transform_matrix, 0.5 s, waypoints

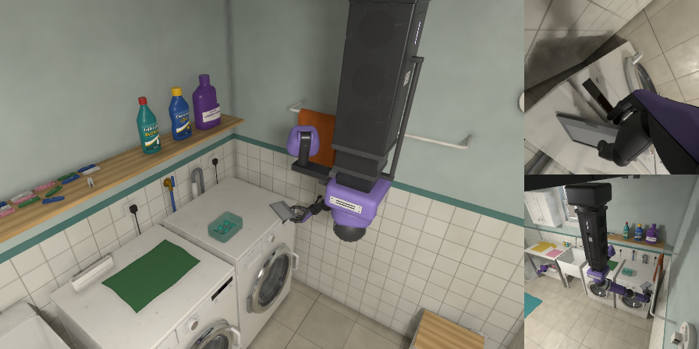R 478 -457 853, 96 28 0, 0 0 -100, 38, tips 15 20 122, 21 74 123, 4 74 123, -12 75 120, -28 76 107. Base. Camera -244 901 2027, 49 -71 -51, -82 -57 0
matrix: 0.275 -0.004 0.961 0.478 -0.961 0.001 0.275 -0.457 -0.002 -1.000 -0.004 0.853; gripper: 0.038; thumb: 0.015 0.020 0.122; index: 0.021 0.074 0.123; middle: 0.004 0.074 0.123; ring: -0.012 0.075 0.120; little: -0.028 0.076 0.107
base: 0.000 0.000 0.000

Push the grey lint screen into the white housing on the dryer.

matrix: 0.275 -0.006 0.962 0.478 -0.962 0.000 0.275 -0.458 -0.002 -1.000 -0.006 0.853; gripper: 0.020; thumb: 0.015 0.029 0.122; index: 0.021 0.060 0.122; middle: 0.004 0.066 0.123; ring: -0.012 0.062 0.120; little: -0.028 0.065 0.108
